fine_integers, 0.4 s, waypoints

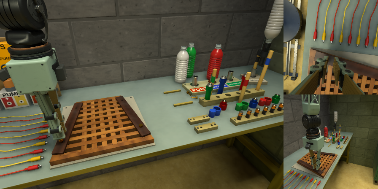R 612 -209 74, 0 0 -100, 100 -2 0, 18. Base. Camera 152 -356 429, 84 -23 -50, -27 -96 -2
61162,-20873,7389,-22386,-21997,-39,1754,0,0,0

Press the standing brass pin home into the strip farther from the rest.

61151,-20944,6013,-22321,-22069,-34,1762,-2,-23,0
